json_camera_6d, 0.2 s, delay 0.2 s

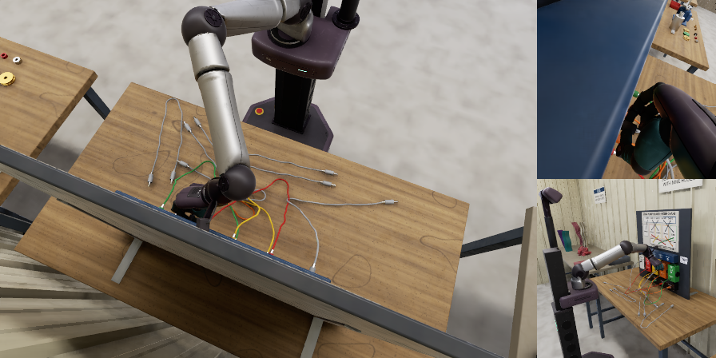R -201 110 819, -12 63 76, -93 -35 14, 2, tips 17 35 105, 18 57 108, 6 45 63, -10 43 56, -22 42 51. Base. Camera 998, 0 -37 -93
{"arm": {"position": [-0.201, 0.110, 0.819], "rotation": [-0.352, 0.690, -0.632, -0.927, -0.348, 0.138], "gripper": 0.002, "thumb": [0.017, 0.035, 0.105], "index": [0.018, 0.057, 0.108], "middle": [0.006, 0.045, 0.063], "ring": [-0.010, 0.043, 0.056], "little": [-0.022, 0.042, 0.051]}, "base": [0.000, 0.000, 0.000]}

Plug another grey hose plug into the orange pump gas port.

{"arm": {"position": [-0.204, 0.120, 0.813], "rotation": [-0.350, 0.690, -0.633, -0.928, -0.345, 0.137], "gripper": 0.000, "thumb": [0.021, 0.054, 0.094], "index": [0.023, 0.037, 0.093], "middle": [0.006, 0.045, 0.063], "ring": [-0.010, 0.043, 0.055], "little": [-0.021, 0.041, 0.051]}, "base": [0.000, 0.000, 0.000]}
